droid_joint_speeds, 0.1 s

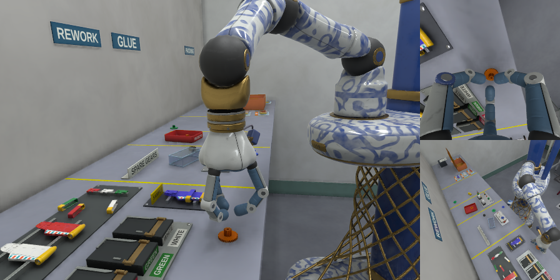R joints -6 67 46 64 -46 66 -46, 590 278 37, 0 0 -100, -12 99 0, 17, tips 0 -17 133, 14 8 133, -14 8 133. Torso joints 526. Base. Camera 746 699 282, -28 -93 -25, -95 30 -4

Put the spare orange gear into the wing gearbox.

[-0.07, 0.11, -0.03, -0.14, -0.02, -0.01, -0.03, 0.88, 0.000, 0.000, 0.000, 0.000, 0.000, 0.000, 0.000, 0.000, 0.000, 0.000, 0.000, 0.000, 0.00]
